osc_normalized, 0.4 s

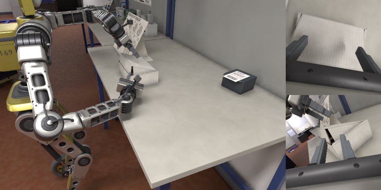R 436 -186 102, 47 88 10, 86 -42 -27, 30. L 498 -8 158, 57 0 -82, -1 -100 0, 110. Base. Camera 168 -1020 528, 30 80 -52, 93 -36 -1

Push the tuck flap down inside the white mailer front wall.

[0.436, -0.258, 0.076, 0.375, 0.417, -0.351, 0.45, -0.144, 0.004, -0.243, 0.003, -0.023, 0.004, -0.99, 0.000, 0.000, 0.000]
